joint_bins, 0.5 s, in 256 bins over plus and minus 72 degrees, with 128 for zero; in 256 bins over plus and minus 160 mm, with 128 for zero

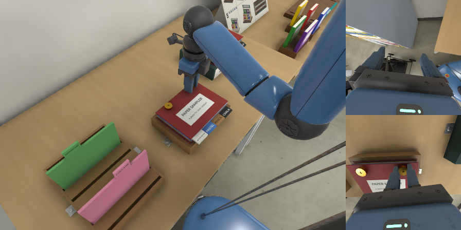R joints 41 -10 116 0 -106 162, 301 -403 87, 0 0 -100, -38 -92 0, 22. L joints 17 -20 143 0 -83 128, 405 316 241, 62 19 -76, -40 -76 -51, 94. Torso joints 807. Base. Camera 270 107 611, 10 -58 -81, -98 -19 2

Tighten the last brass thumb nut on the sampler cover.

128 128 128 128 128 129 96 128 128 128 128 128 128 255 128 128 128 128
